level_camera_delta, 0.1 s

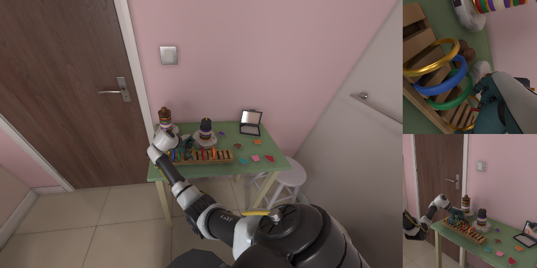R -26 595 539, 62 78 -3, -9 11 99, 43, tips 15 7 124, 15 86 125, 6 44 73, -10 41 65, -21 39 58. Head -41 38. Camera 650, 3 66 75, 100 -4 0

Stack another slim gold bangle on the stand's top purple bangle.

R500494500500500500485t500508500i501492500m500500497r500500497l501500497
